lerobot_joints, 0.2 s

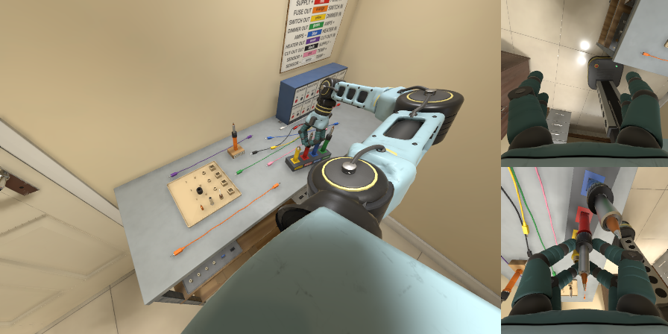R joints 74 109 -92 75 -68 81 -26, 247 -645 139, 4 24 -97, -98 21 1, 17, tips 18 -17 131, 19 17 131, -19 6 127, -19 -6 127. L joints 136 67 -115 117 -67 98 -41, 390 269 327, 0 0 -100, 0 -100 0, 112, tips 19 66 131, 19 -66 131, -19 -66 131, -19 66 131. Torso joints 723. Base. Head -52 50. Camera 100 -61 619, 40 -51 -76, -78 -62 0
{"right_j1.pos": 73.9, "right_j2.pos": 108.5, "right_j3.pos": -91.8, "right_j4.pos": 74.7, "right_j5.pos": -67.5, "right_j6.pos": 81.4, "right_j7.pos": -25.7, "right_grip.pos": 15, "right_thumb_x.pos": 18.3, "right_thumb_y.pos": -16.8, "right_thumb_z.pos": 130.9, "right_index_x.pos": 18.6, "right_index_y.pos": 16.6, "right_index_z.pos": 130.8, "right_middle_x.pos": -18.6, "right_middle_y.pos": 6.0, "right_middle_z.pos": 127.4, "right_ring_x.pos": -18.6, "right_ring_y.pos": -5.9, "right_ring_z.pos": 127.5, "left_j1.pos": 135.5, "left_j2.pos": 66.5, "left_j3.pos": -115.1, "left_j4.pos": 117.5, "left_j5.pos": -66.8, "left_j6.pos": 97.6, "left_j7.pos": -41.4, "left_grip.pos": 100, "left_thumb_x.pos": 18.6, "left_thumb_y.pos": 66.1, "left_thumb_z.pos": 131.0, "left_index_x.pos": 18.6, "left_index_y.pos": -66.1, "left_index_z.pos": 131.0, "left_middle_x.pos": -18.6, "left_middle_y.pos": -66.1, "left_middle_z.pos": 131.0, "left_ring_x.pos": -18.6, "left_ring_y.pos": 66.1, "left_ring_z.pos": 131.0, "t1.pos": 722.7, "forward.pos": 0.0, "left.pos": 0.0, "turn_left.pos": 0.0, "pan.pos": -51.6, "tilt.pos": 49.5}

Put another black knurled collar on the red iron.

{"right_j1.pos": 74.7, "right_j2.pos": 112.8, "right_j3.pos": -93.4, "right_j4.pos": 79.9, "right_j5.pos": -66.2, "right_j6.pos": 72.2, "right_j7.pos": 7.4, "right_grip.pos": 2, "right_thumb_x.pos": 18.3, "right_thumb_y.pos": -6.8, "right_thumb_z.pos": 127.9, "right_index_x.pos": 18.6, "right_index_y.pos": -0.4, "right_index_z.pos": 123.8, "right_middle_x.pos": -18.6, "right_middle_y.pos": 2.0, "right_middle_z.pos": 125.4, "right_ring_x.pos": -18.6, "right_ring_y.pos": -1.9, "right_ring_z.pos": 125.5, "left_j1.pos": 135.5, "left_j2.pos": 66.3, "left_j3.pos": -115.0, "left_j4.pos": 117.3, "left_j5.pos": -66.7, "left_j6.pos": 97.6, "left_j7.pos": -41.4, "left_grip.pos": 100, "left_thumb_x.pos": 18.6, "left_thumb_y.pos": 66.1, "left_thumb_z.pos": 131.0, "left_index_x.pos": 18.6, "left_index_y.pos": -66.1, "left_index_z.pos": 131.0, "left_middle_x.pos": -18.6, "left_middle_y.pos": -66.1, "left_middle_z.pos": 131.0, "left_ring_x.pos": -18.6, "left_ring_y.pos": 66.1, "left_ring_z.pos": 131.0, "t1.pos": 722.0, "forward.pos": 0.0, "left.pos": -0.1, "turn_left.pos": 0.0, "pan.pos": -51.5, "tilt.pos": 49.5}
